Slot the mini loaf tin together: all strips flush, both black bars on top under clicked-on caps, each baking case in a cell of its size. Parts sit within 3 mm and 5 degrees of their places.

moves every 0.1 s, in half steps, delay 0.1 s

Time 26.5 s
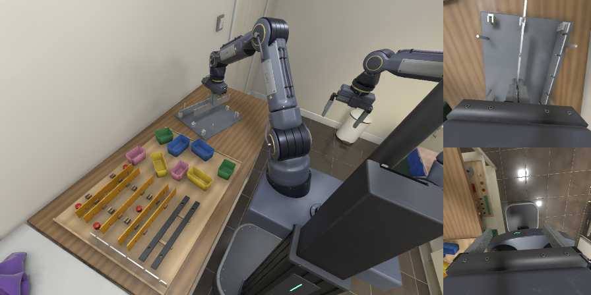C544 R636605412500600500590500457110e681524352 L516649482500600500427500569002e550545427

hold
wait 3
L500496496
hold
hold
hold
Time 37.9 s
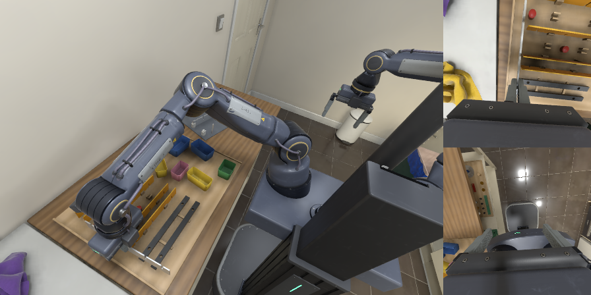C544 R636605412500600500590500457110e681524352 L464648303499600500539500592002e499570368

L543490603501478497500
L545500609502478499500e539454588
L547500608500476500500e547456585
L546502605500478500500
L544500607502478499500
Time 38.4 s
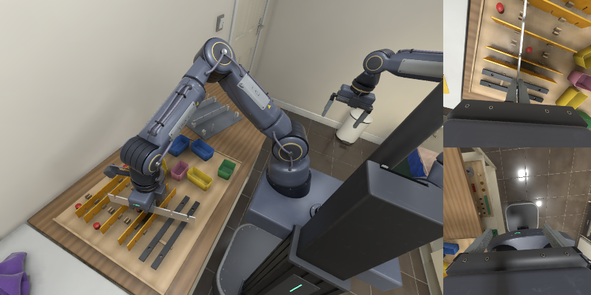C544 R636605412500600500590500457110e681524352 L476646333499600500517501599002e512554394

L544500607502478499500
L544500607499478498500
L544502607499478498500e573458545
L544500605502478499500e573462535
L544500605502478499500
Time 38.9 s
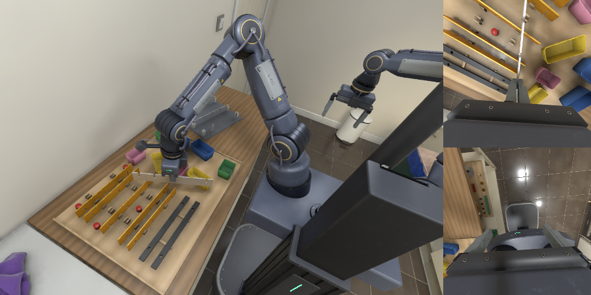C544 R636605412500600500590500457110e681524352 L486647359500600499498501600002e527543405

L544500605502478499500
L544502607500478500500e571470518
L544502607500478500500e568482528
L545500609502478499500e570492538
L547500608502478499500
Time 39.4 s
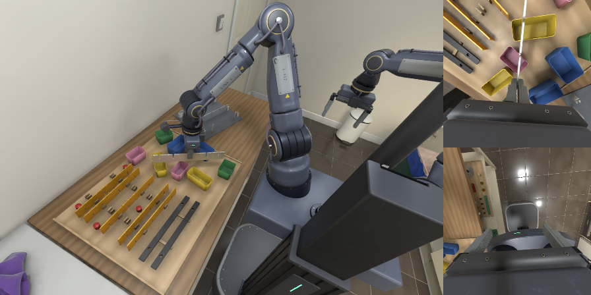C544 R636605412500600500590500457110e681524352 L497647387500600499478500597002e546535411

L545500609502478499500
L546502611502478499500
L545500609502478499500
L544500605500478500500
L546500605502478499500e576534548
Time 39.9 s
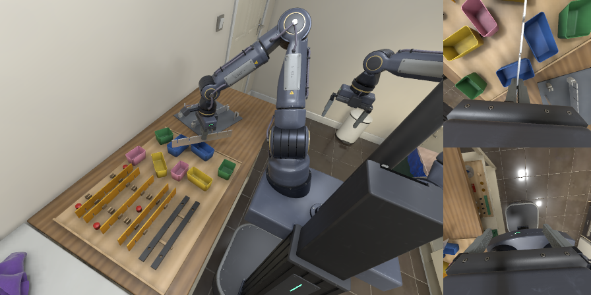C544 R636605412500600500590500457110e681524352 L509648416500600500458500591002e565538424

L546500605502478499500e571536542
L544500607502476499500e568536534
L544500605502476499500e562536528
L544502605502478499500e557538528
L542500602500478500500
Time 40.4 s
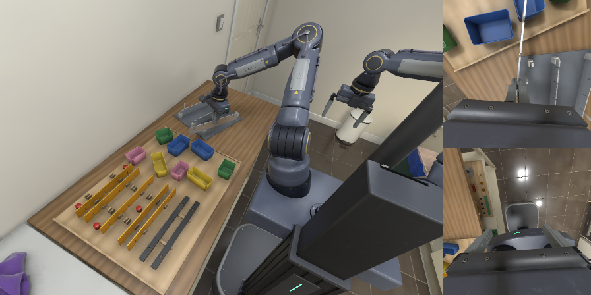C544 R636605412500600500590500457110e681524352 L520648444500600500440500580002e584547435

L541500598500478500500
L539500592502480499500
L530500568502486499500
L517498541502490499500
L508498516
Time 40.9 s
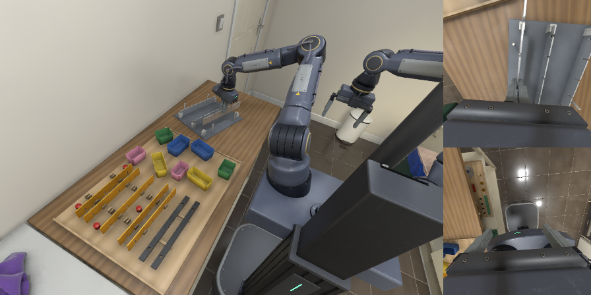C544 R636605412500600500590500457110e681524352 L529649467500600500428500570002e594556440

L503498503
hold
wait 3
L498496494
Le505506502
hold
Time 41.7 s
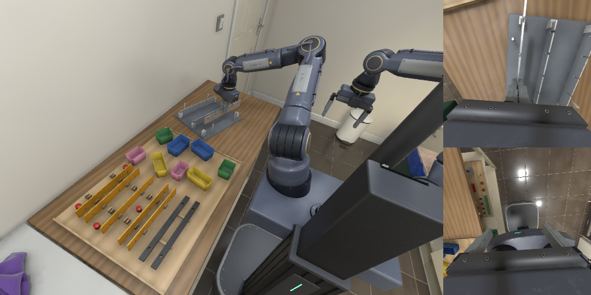C544 R636605412500600500590500457110e681524352 L530649469501600500427500568002e595557441

hold
hold
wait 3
L501512497499500503500
L499526496
L499532496497500503500
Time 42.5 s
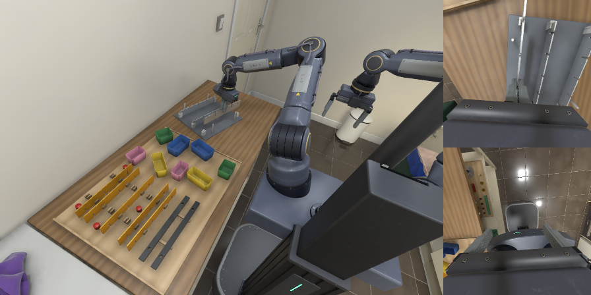C544 R636605412500600500590500457110e681524352 L529651469499600500427500568002e595559442

L499532496
L499526496499500503500
L500520496
L501514497
L502512499
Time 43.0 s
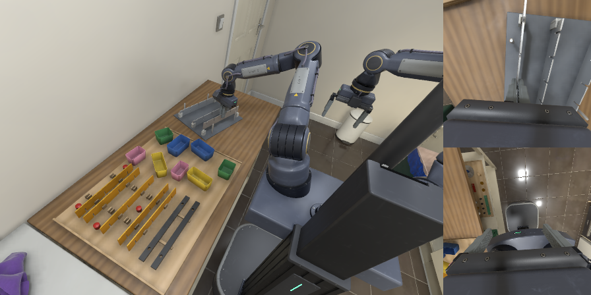C544 R636605412500600500590500457110e681524352 L529658468498600498427500568002e595563444

L503506501
L505502502
L504502500502500499500
L502506499503500497500
L499510496505500496500
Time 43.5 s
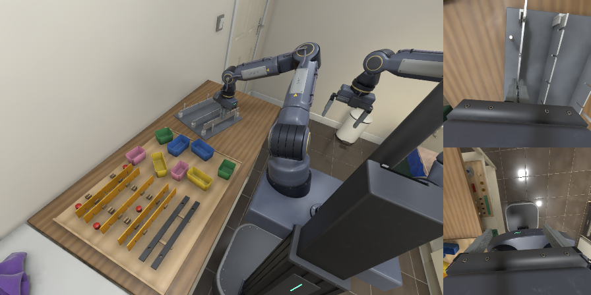C544 R636605412500600500590500457110e681524352 L530660469498600498427500569002e595564445

L499514496
L499516496
L499514498
L499512498
L499508498
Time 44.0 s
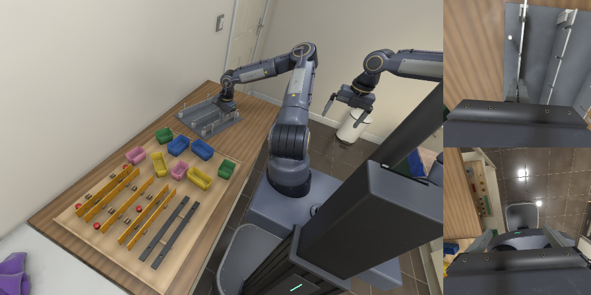C544 R636605412500600500590500457110e681524352 L529664469500600500427500569002e592565446

hold
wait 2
L499500498
L499502498
L499502498
hold
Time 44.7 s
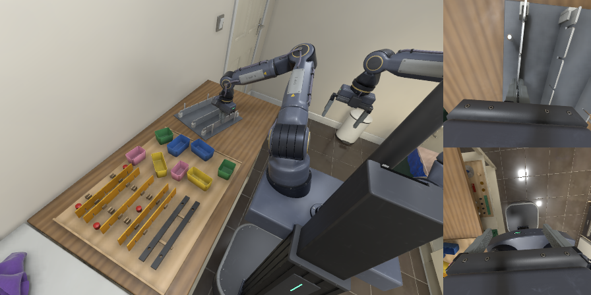C544 R636605412500600500590500457110e681524352 L529666469500600500427500569002e592566447

hold
L499502498502500499513
hold
hold
hold
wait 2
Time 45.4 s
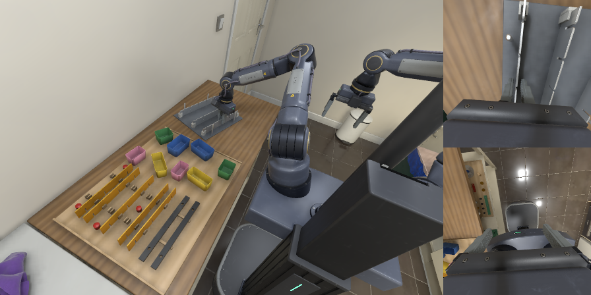C544 R636605412500600500590500457110e681524352 L529667469500600500427500569015e592566447

L503490497e506502500
L501476497
L501454497
L501426497
L492418479500498500500
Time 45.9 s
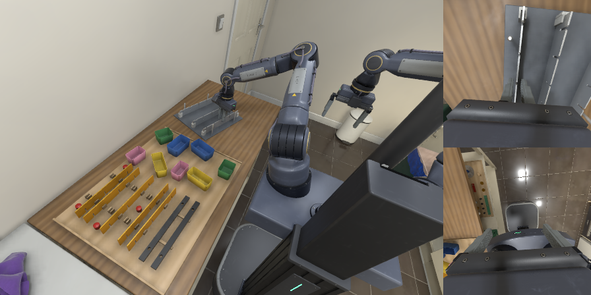C544 R636605412500600500590500457110e681524352 L529660469500600501427500569015e593564445

L478434446500494500500e497462475
L463462418500492500500
L456484405500494500500
L453494398498494501500
L453498398498494501500e454480492
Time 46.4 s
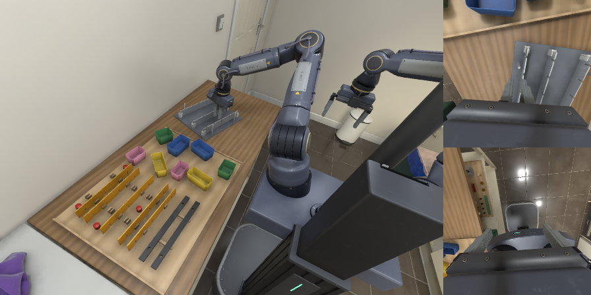C544 R636605412500600500590500457110e681524352 L521648452500600501424499565015e590553439

L453500396500494500500e449484494
L453500398500494500500
L453498398500494500500
L453498398498492501500
L453498398498492501500
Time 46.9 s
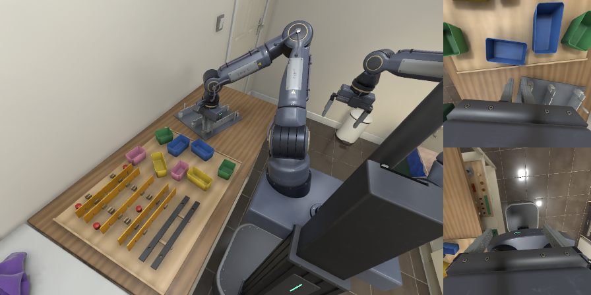C544 R636605412500600500590500457110e681524352 L509648425500600501420500561015e575547436

L453498398498494501500e425492481
L453498398500494500500e424496479
L453498398500494500500e420498474
L454498400500494500500e420500470
L453498396500494500500e418504469
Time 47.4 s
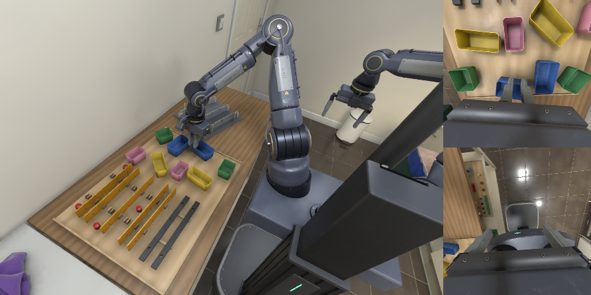C544 R636605412500600500590500457110e681524352 L496648399500600500417500556015e555545430

L453498398500494500500e420512468
L453498396498494501500e419518466
L454498400499492503500e423524467
L453498398501492502500e418532464
L453498398500494500500e419538462
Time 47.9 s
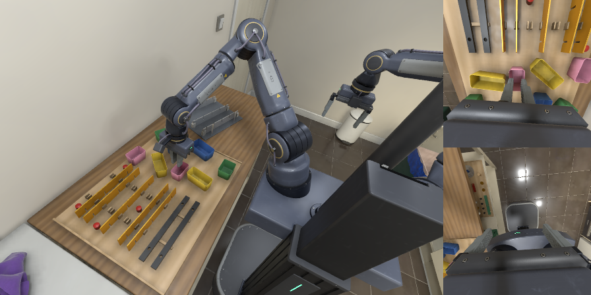C544 R636605412500600500590500457110e681524352 L484648373500600500414500551015e534548421

L452498394498494501500e421542455
L454500400498494501500e429542452
L459498407500494500500e434542450
L467498423501494502500
L478498446
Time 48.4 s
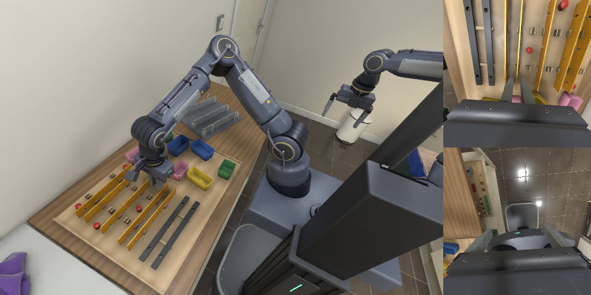C544 R636605412500600500590500457110e681524352 L472648347500600500411500546015e514559408

L489498470
L495498487
hold
hold
hold
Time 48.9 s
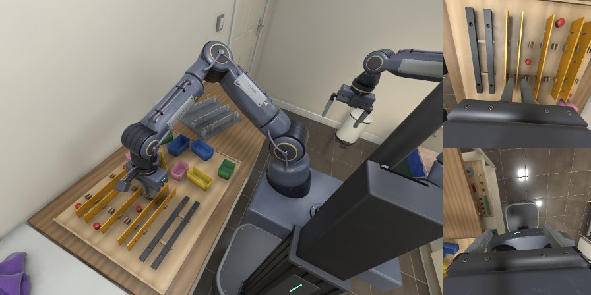C544 R636605412500600500590500457110e681524352 L470648342500600500411499545015e509562403

hold
hold
L503498501
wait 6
L503508503
L505520507500498500500
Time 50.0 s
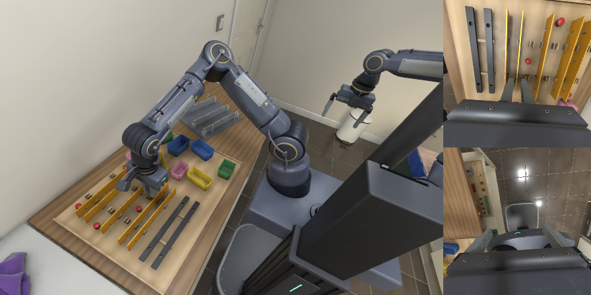C544 R636605412500600500590500457110e681524352 L470648342499600500411499545015e509562404

L507540514
L509554518
L507558514
L507552506
L504540500
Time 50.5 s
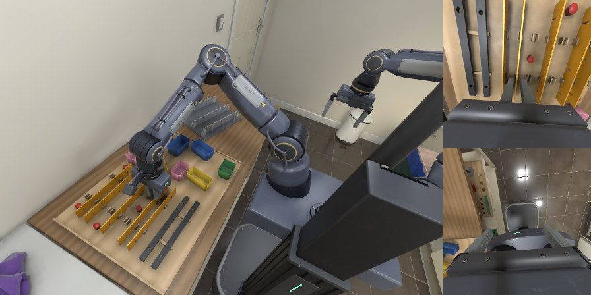C544 R636605412500600500590500457110e681524352 L471659346500600500410500544015e508566405

L502526499e491522504
hold
hold
hold
L501500497
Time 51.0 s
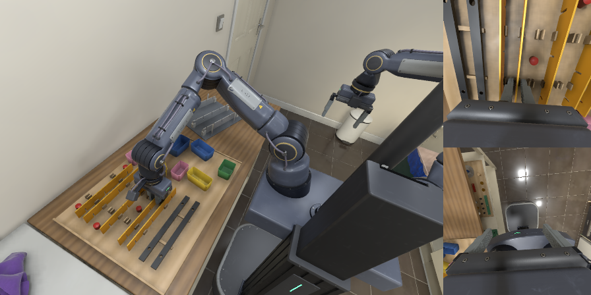C544 R636605412500600500590500457110e681524352 L471665346500600500410500544015e506570406

L501500497500500500485
hold
hold
hold
hold
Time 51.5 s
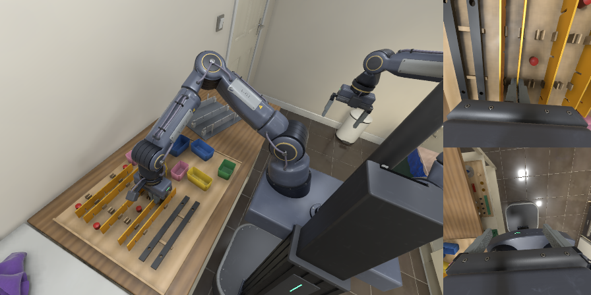C544 R636605412500600500590500457110e681524352 L471666346500600500410500544002e506570406

hold
L502496499
L502484499
L500466500
L500436500
L503414503500504500500
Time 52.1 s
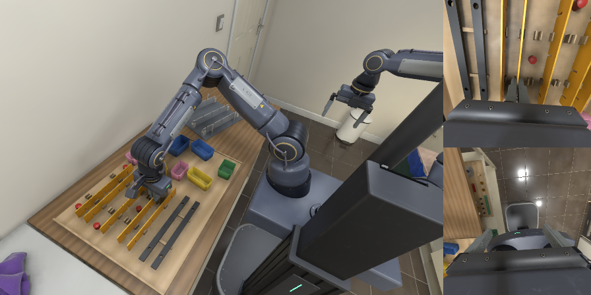C544 R636605412500600500590500457110e681524352 L471659346500600500410500544002e508566406

L515418522500518500500
L525438550500530500500e557442528
L538466580499536498500e569446541
L547488596499536498500e577448540
L551500601500536500500e581448534
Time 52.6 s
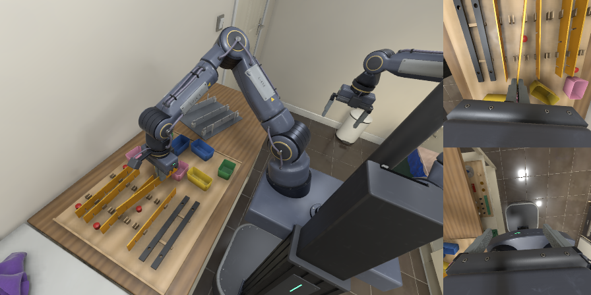C544 R636605412500600500590500457110e681524352 L478646361500600500424500565002e524551413

L551502601500536500500e580452526
L551500603500536500500e582456519
L551502603502536499500e578462514
L549502601502536499500
L549500603500536500500
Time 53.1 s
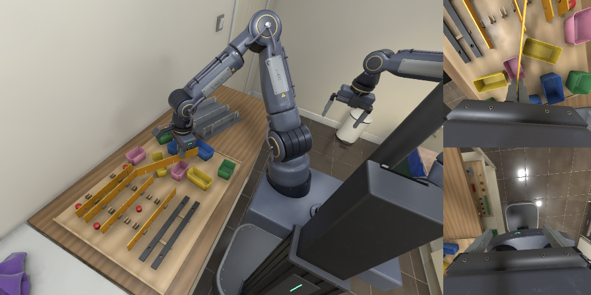C544 R636605412500600500590500457110e681524352 L490646385500600500446500584002e541541418

L550500605500536500500
L551500603502536499500
L549502603502536499500e563496519
L551502603500536500500
L549500601500534500500
